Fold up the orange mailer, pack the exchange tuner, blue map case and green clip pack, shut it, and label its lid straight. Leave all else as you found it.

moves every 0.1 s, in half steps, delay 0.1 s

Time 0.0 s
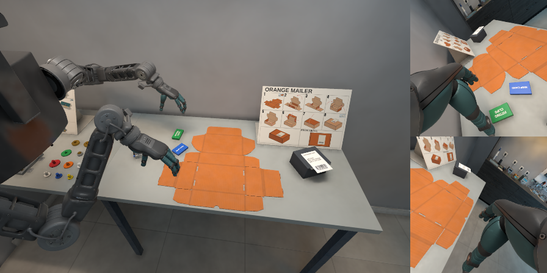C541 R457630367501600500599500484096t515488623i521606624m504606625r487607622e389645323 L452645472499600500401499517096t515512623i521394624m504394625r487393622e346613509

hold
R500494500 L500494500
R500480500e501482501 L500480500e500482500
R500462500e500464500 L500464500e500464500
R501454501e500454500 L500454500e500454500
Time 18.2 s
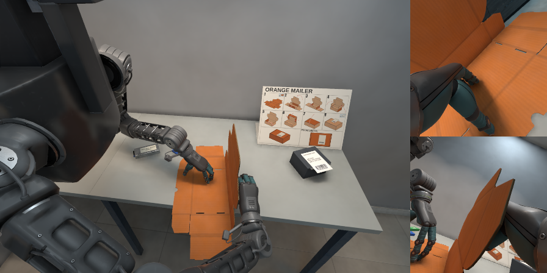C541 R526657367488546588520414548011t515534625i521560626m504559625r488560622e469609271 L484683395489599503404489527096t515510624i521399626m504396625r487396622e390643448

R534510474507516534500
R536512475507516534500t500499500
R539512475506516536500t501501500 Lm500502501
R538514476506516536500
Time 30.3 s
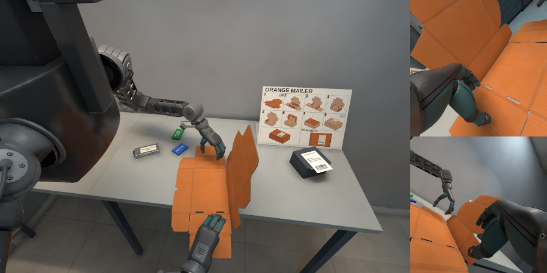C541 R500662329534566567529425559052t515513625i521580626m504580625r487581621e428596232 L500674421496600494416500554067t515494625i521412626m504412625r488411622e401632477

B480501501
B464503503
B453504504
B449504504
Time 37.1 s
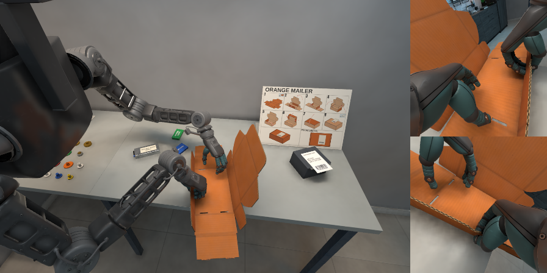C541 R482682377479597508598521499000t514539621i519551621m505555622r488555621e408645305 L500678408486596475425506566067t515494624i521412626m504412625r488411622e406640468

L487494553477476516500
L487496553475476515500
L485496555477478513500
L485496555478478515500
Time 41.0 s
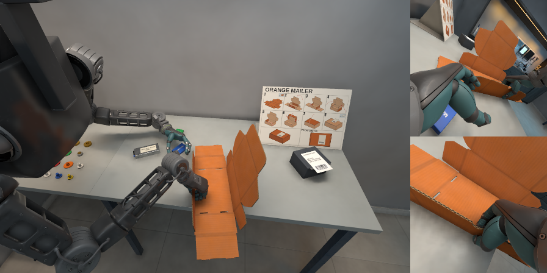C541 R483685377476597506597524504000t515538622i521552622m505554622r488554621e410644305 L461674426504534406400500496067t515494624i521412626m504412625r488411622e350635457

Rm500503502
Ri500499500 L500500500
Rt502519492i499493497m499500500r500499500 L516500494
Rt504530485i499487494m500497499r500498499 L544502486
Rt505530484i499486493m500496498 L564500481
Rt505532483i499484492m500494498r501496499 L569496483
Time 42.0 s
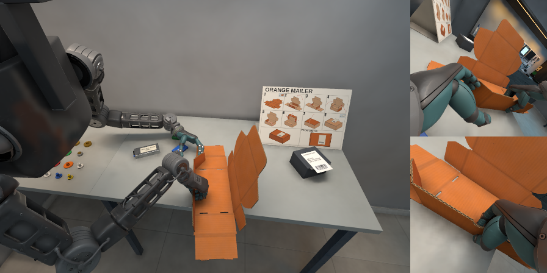C541 R484685377476597506597523504000t515539622i521551622m504553622r488552621e410644305 L479673419504534406400500496066t515494624i520414626m504412625r488411622e366642457

L512500437i501497500
L496502433
L480504437e483494502
L463506445e471488510
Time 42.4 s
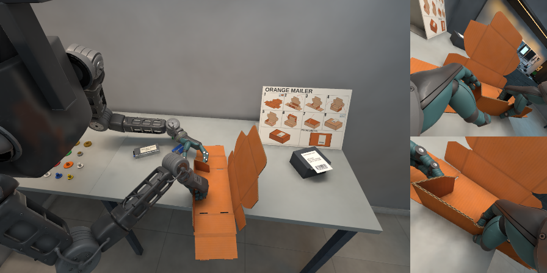C541 R484685377476597506597523504000t515539622i521551622m504553622r488552621e410644305 L481673405504534406400500496068t515494624i521411626m504412625r488411622e366643454

L458506460
L464504473
R494518497 L478502488i500501500
hold
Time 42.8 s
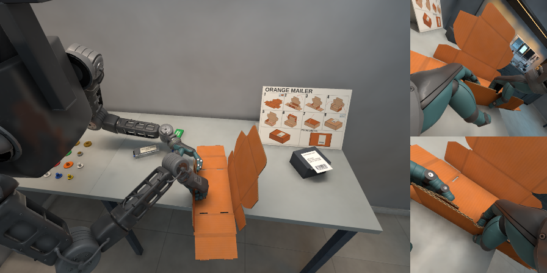C541 R484685377476597506597523504000t515539622i521551622m504553622r488552621e410644305 L474674398505534406400501495069t515494624i521410626m504410625r488410622e360641454

Ri498485493r500497499 L493502498i500503500
Lm501504501r500503499
L507502505i499504500
L528500518i499505500m501505500r500504500
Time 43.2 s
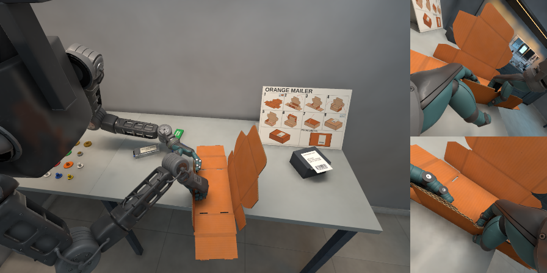C541 R484685376477597506597523504000t516539622i523551622m504553622r488552621e410644305 L473674398505534406400501495070t515494624i521409625m504409625r487410621e360641454

R493518498 L541496536m500504500
R493520498 L540494553i500501500m500501500r500500501
L526498563m499499500r500499500
L509498571i500499500
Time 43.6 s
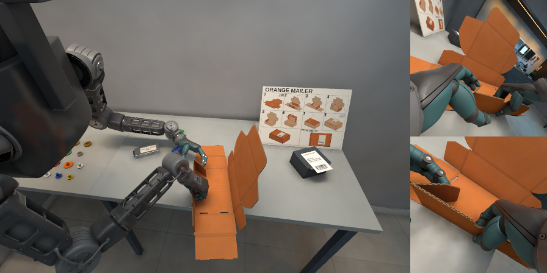C541 R484685376477597506597523504000t516539622i523551622m504552622r488552621e410644305 L481673406504534406400500496066t515494624i521413625m504414626r488412622e366642457

L499500558
L497500530m500499500
L498502507
L499500501
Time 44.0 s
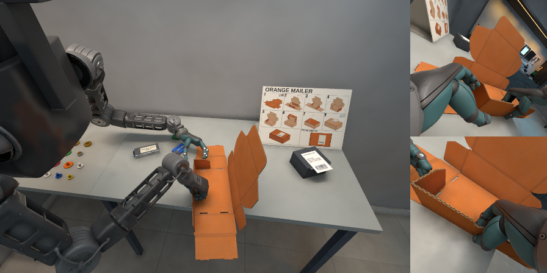C541 R484685376477597506597523504000t516539622i523551622m504552622r488552621e410644305 L482673415504534406400500496067t515494624i521412625m504412625r487412622e368642461

hold
hold
hold
L501500499
hold
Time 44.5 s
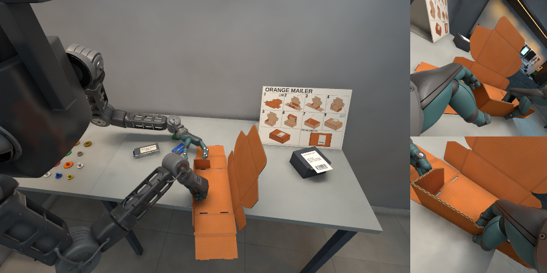C541 R484685376477597506597523504000t516539622i523551622m504552622r488552621e410644305 L482673416504534406400500496067t515494624i521412625m504412625r487412622e368642461

hold
hold
L524508538t500495500i500505500m500505500r500505500
L549514577
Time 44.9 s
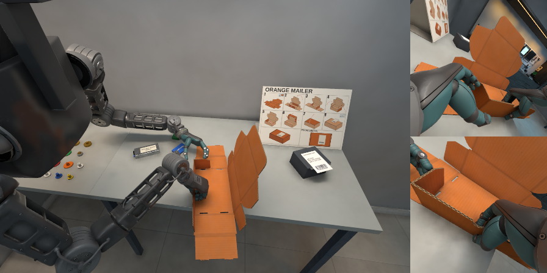C541 R484685376477597506597523504000t516539622i523551622m504552622r488552621e410644305 L482673415504534406400500496067t515494624i521412625m504412625r487412622e368642461

L566514595t500499500i500501500m500501500
L567514585t500489499i500506500m500503499
L583512560t500499500i500501500m500501500
L599506536t500491500i500506500m500504500
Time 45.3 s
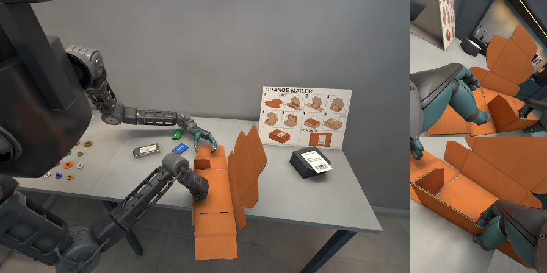C541 R484685376477597506597523504000t516539622i523551622m504552622r488552621e410644305 L497676433504534406400500496054t515487624i521419625m504417625r487417622e387642466

L608504517t500504500i500498500m500500501
L609504508m500499500
L609504506
L605504501501498501500
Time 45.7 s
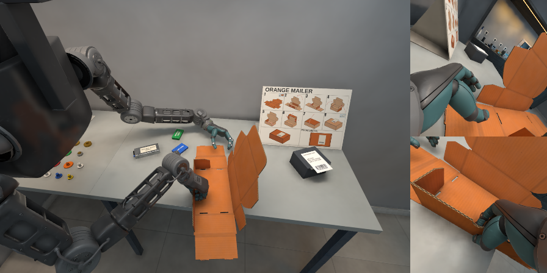C541 R484685376477597506597523504000t516539622i523551622m504552622r488552621e410644305 L520677437503534406400500497055t515488624i521418625m504417626r487417622e413639464

L575502475
L537502449
L486506447
L452504460
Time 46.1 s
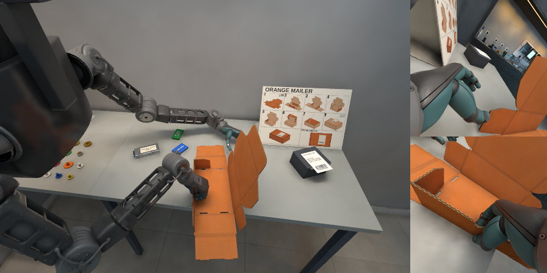C541 R484685376477597506597523504000t516539622i523551622m504552622r488552621e410644305 L534677430504534406400500496057t515489624i521417625m504417625r487417622e422638459

L432504473
L433502475
L442500467
L452500454t500496500i500504500m500504500r500504500e446514495
